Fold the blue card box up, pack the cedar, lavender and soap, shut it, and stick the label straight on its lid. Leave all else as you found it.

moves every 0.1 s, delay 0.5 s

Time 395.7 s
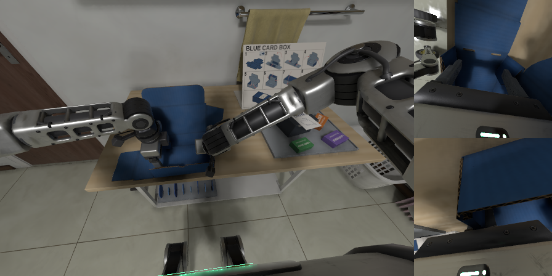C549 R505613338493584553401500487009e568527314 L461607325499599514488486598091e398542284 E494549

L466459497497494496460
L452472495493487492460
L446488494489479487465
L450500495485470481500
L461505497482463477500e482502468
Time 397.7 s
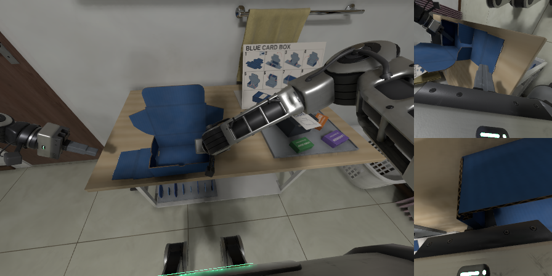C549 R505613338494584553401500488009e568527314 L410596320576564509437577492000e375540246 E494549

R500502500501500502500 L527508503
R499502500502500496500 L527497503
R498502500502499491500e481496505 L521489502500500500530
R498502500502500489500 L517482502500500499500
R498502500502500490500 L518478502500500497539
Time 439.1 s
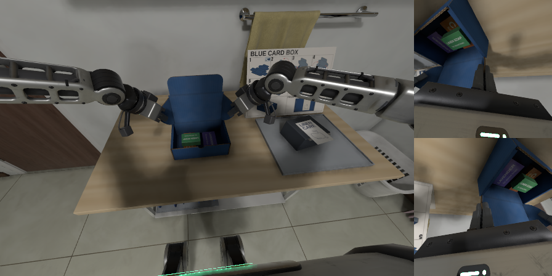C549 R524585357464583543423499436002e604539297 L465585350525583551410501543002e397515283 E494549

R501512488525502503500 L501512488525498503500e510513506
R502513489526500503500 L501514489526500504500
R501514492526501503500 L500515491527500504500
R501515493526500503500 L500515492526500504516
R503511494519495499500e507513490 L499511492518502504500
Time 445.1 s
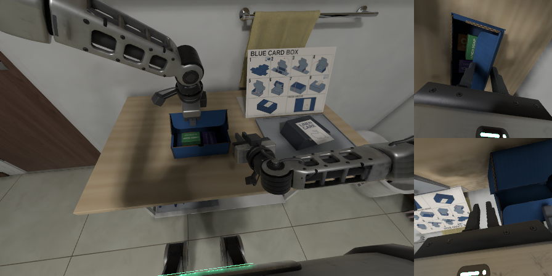C549 R534592339484541590402504481015e612549286 L490583346496594534488466593035e438495295 E494549

R513484512478491493500 L500512497512500501500e502520509
R514485509478490493500e489492517 L500511498510500501513e501522509
R526492498488482489500e502500497 L500512494493500500500e489513505
R543504483501471485500 L502511489471500498500e468513502
R556510475509464483500 L503509486461500496506e462520502
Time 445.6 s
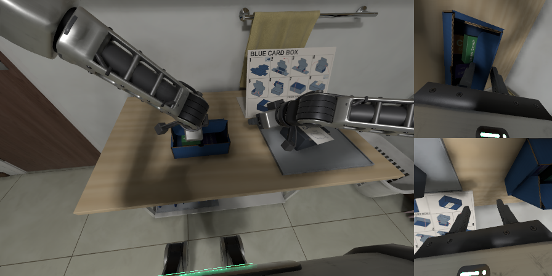C549 R551583352479576561407504463060e621528279 L490589342492576564491435576035e444497297 E494549

R561512472511461481500 L503508487466501495500e475522503
R563512472512460479500 L502508490473501496503e489518503
R561512473512461479500 L502507493477500497500
R559511474511462479500 L501507495479500497500
R557511475510464479500 L501508496480500498500
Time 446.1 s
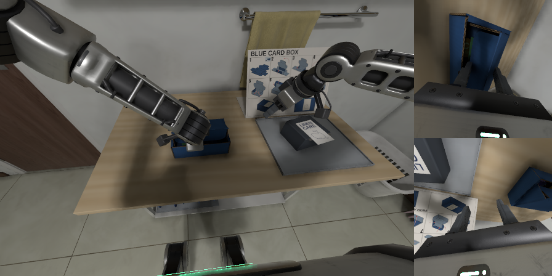C549 R563579351481590539422510438060e622527277 L490594339492581558491441580049e439504299 E494549

R553509477509467481500 L500508497481500498500
R533506486505479488500 L500506498488500498500
R511502495502492495500 L499501500495500498460
R500501500 L493486503499500494460
L484474508502500488460e466490490
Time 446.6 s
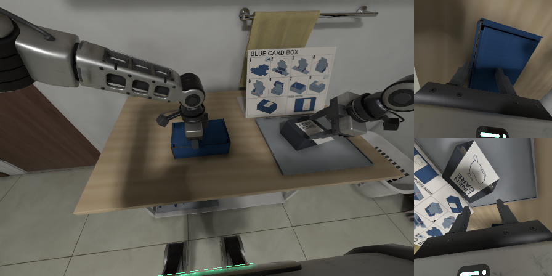C549 R596585337483588545490544411060e632529246 L491597335498599513488487598059e432514300 E494549

L472476516504500480481e447497482
L463488521504500473500
L458496524505499469500
R500500500 L458497524505499469500
L459496524505499470500
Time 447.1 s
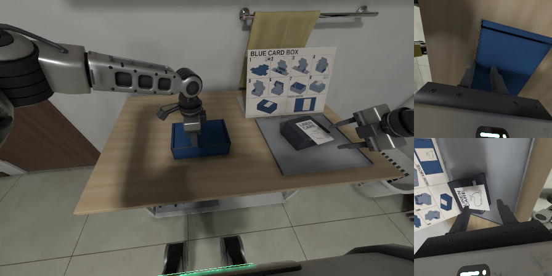C549 R610587331485586548526550417060e632528234 L489595335506600496488505599019e425517299 E494549

L463496522505499473500
L476498513504500483500
L492499505
hold
L501500500500500500500
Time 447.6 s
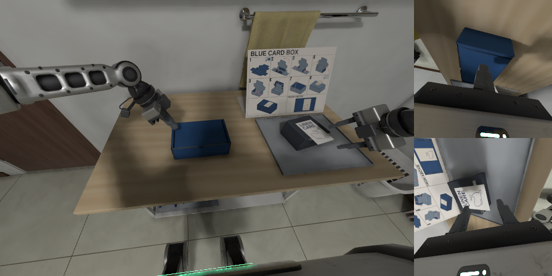C549 R610587331485587548526550417060e632528234 L469589347554584504489502599000e398532285 E494549

hold
R499503503
R494520515500499500500
R489534526500498500493
R490521523
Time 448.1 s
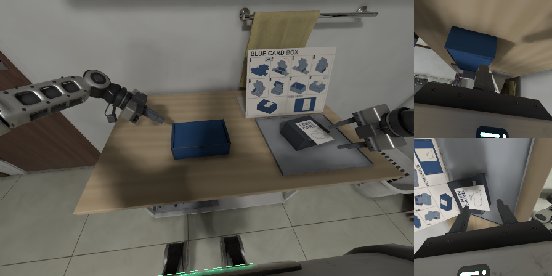C549 R610587331485587548526550417060e632528234 L461589351570571508489500599000e395538281 E494549

R495499513500500500482
R499489504
R498488506502500500480
R500494501
R500495499500500500484
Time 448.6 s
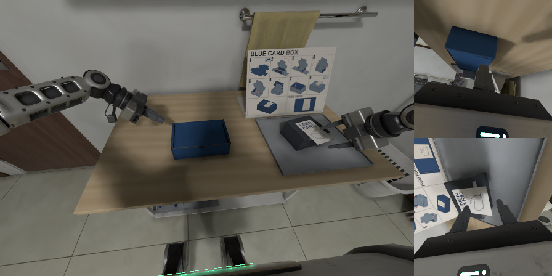C549 R607596338484587547527550418053e632529245 L461589351570571508489500599000e395538281 E494549

hold
R501498498
R500487501
R499476505
R497472509
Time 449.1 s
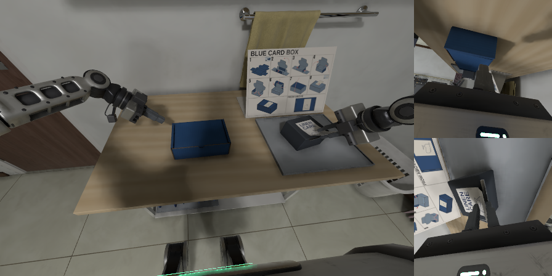C549 R607592340484586548527550418002e632529245 L461589351570571508489500599000e395538281 E494549

R495473514
R494476518
R494478520
R496478513
R493477505
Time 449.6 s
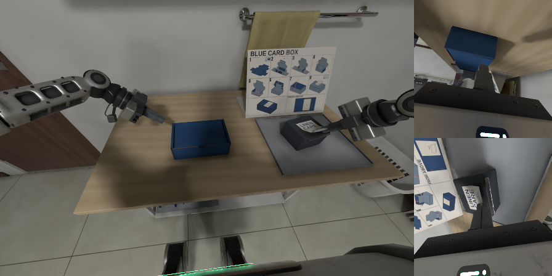C549 R606585341484587547527550418000e632528246 L461589351570571508489500599000e395538281 E494549

R469483501500501500500
R441490501500503500500
R426496501500504499500e492494533 Le500500501
R425497500500503500500
R426497501500503500500
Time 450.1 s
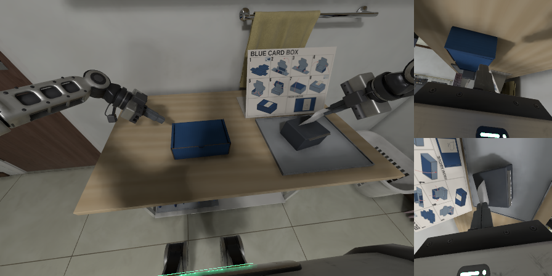C549 R604574348484587547527550418000e631528253 L461589351570571508489500599000e395538281 E494549

R425500501500504500500
R425501501500504501500
R426503500500504501500e458492555
R426504500500504501500e451492553
R425505501500503500500e443494550
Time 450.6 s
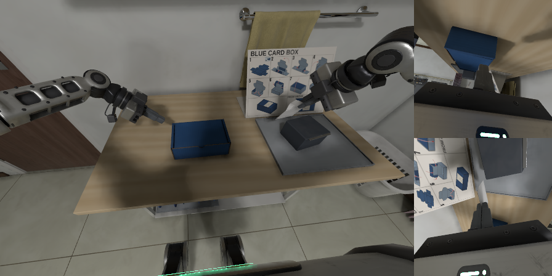C549 R575568349487587548524550417000e627525266 L461589351570571508489500599000e395537281 E494549

R426507501500503500500e437497544
R427508501500504500500e432499537
R431509500500504501500e434502528
R439508500e440504519
R464505500501501500500e464502509
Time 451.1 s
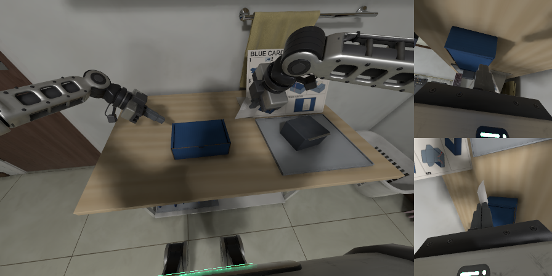C549 R531570349490587549517550415000e601522300 L461589351570571508489500599000e395538281 E494549

R487502499
R500500500
hold
hold
hold
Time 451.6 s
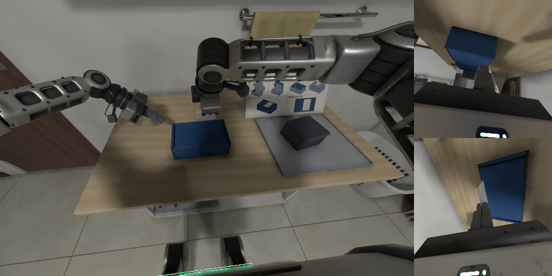C549 R496574349493587549512549414000e570522313 L461589351570571508489500599000e395538281 E494549

R498509501
R495517500
R497518493
R501516486
R503516484
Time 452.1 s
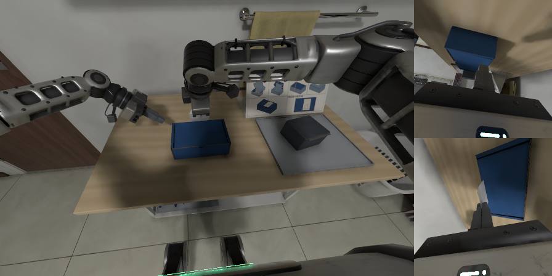C549 R495574349493587550512550414000e570522313 L461589351570571508489500599000e395537281 E494549

R502518486
R502520488
R501521490
R501522493
R500521496
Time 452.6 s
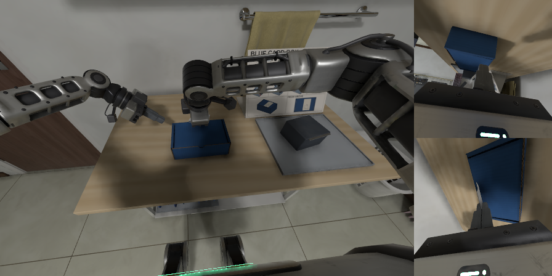C549 R494582345493587550512550414000e569526314 L461589351570571508489500599000e395537281 E494549

R500513498
R500504500500500500513
hold
hold
hold
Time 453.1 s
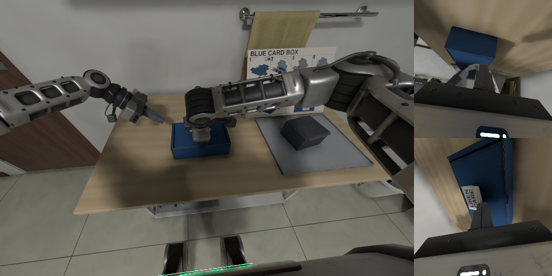C549 R495594340493587550512550414000e569533314 L461589351570571508489500599000e395537281 E494549

R500499500
R501494498
R501487495
R501480491e502485501
R501477488 Le500498500
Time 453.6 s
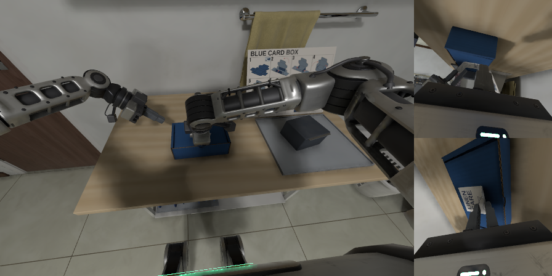C549 R495595340493587550512550414013e569533314 L461589351570571508489500599000e395537281 E494549

R501485492
R501494497
hold
hold
R521488503 L520502501499500507500
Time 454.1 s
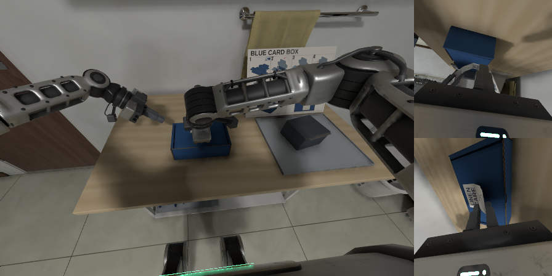C549 R495587337493587550512550414013e570527314 L461588351570571508489500599000e395537281 E494549

R544477507499500500540 L540505503499500514500
R558479511494500500540 L551504504499500518500e535478530
R558487513489500499527 L549505505498500518500e544476532
R557493514486500498500 L547505505498500518500
R558495515485500498500 L545507504498500517500
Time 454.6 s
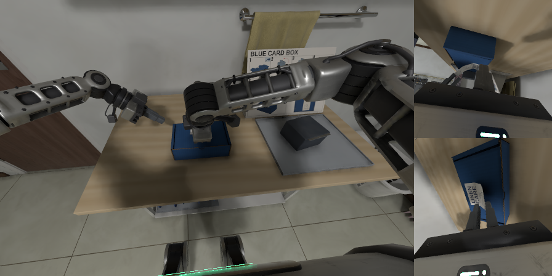C549 R499584336494587550512550414013e574526313 L464589352568573508489500599000e397536283 E494549

R557497516486500498500 L536512503499500513500
R551497514487500498500 L523519502499500508500
R531498508492500498500 L510518501500499504500
R511499503 L503513500
L500506500
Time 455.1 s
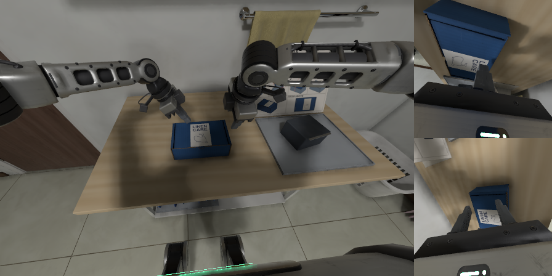C549 R529576343495595532513533406055e600522301 L489592354541591504489500599000e420526298 E494549

hold
hold
hold
hold
L500505500
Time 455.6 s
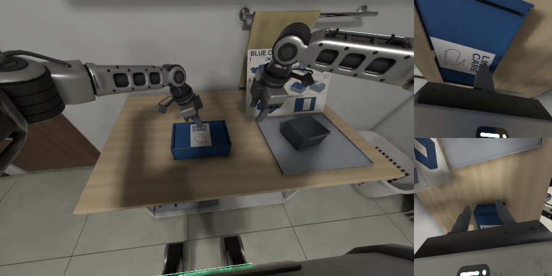C549 R544575347497598521514521403055e606523297 L496598355534594505488499599000e429528302 E494549

L500500498
L501496494
L503496481e488489496
L503500469e484486495
L502507476
L501509491
L500506499
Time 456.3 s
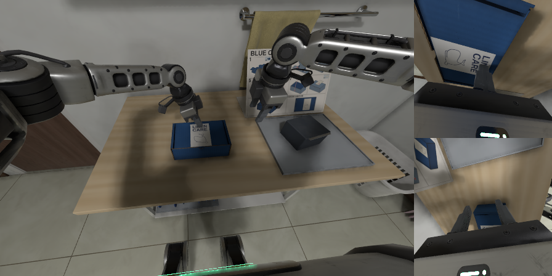C549 R543576347497598521514521403055e606523297 L496597353533594504488500599000e428527301 E494549

hold
hold
hold
hold
hold
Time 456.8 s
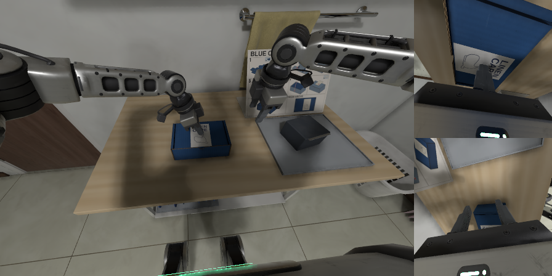C549 R543576347497598521514521403055e606523297 L497598345534594505488499599000e424524300 E494549

L500500499
L501495496
L502495483
L503500470
L502507477
L501510491
L500508499
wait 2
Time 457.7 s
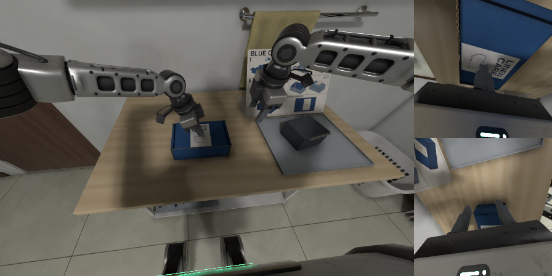C549 R543576347497598521514521403055e606523297 L497597338534594505488499599000e421522299 E494549

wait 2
L500505500
L500493500e501494500
L497481500499501500540e496486497
L480474500500501500540
L459477499500500500540
L449480499500500500515
L448481499e462492475
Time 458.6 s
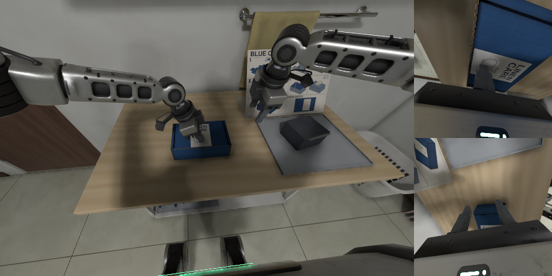C549 R543576347497598521514521403055e606523297 L498599336534594505488499599000e420523299 E494549

L449481499e465494474
L449482498e468495473
L450482498e472497474
L455484499499500500500e477497476
L472490500e487499486
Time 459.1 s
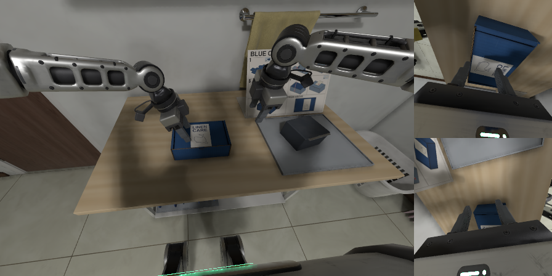C549 R544576347497598521514521403055e606523297 L483588335534594504489499599055e409517292 E494549

hold
hold
hold
hold
L500500500
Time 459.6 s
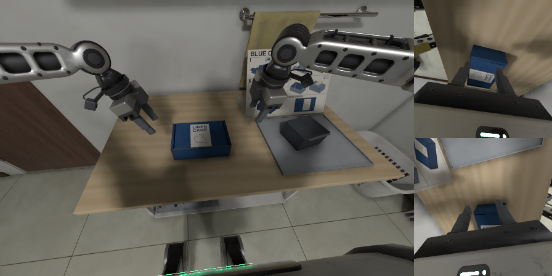C549 R543576347497598521514521403055e606523297 L455578335534594504489500599055e391515277 E494549

hold
L501499499
hold
L500500500
hold
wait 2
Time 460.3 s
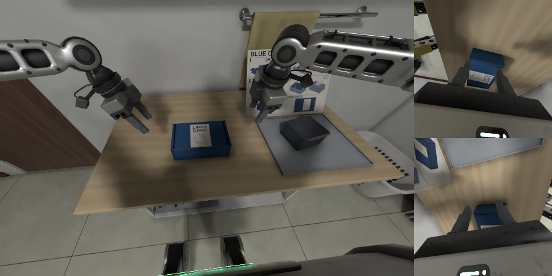C549 R543576347497598521514521403055e606523297 L454578335534594504489500599055e391515277 E494549

hold
hold
hold
hold
hold
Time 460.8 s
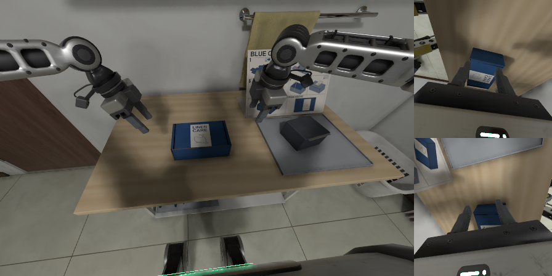C549 R543576347497598521514521403055e606523297 L455578334534594504489500599055e391515277 E494549

hold
hold
hold
hold
hold
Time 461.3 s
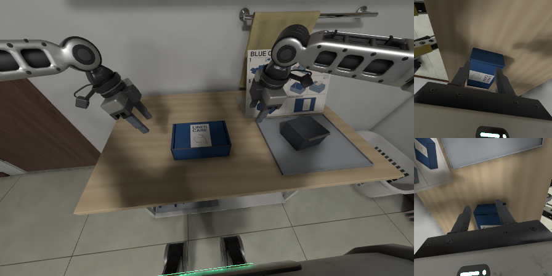C549 R543576347497598521514521403055e606523297 L455578334534594504489500599055e391515277 E494549

done
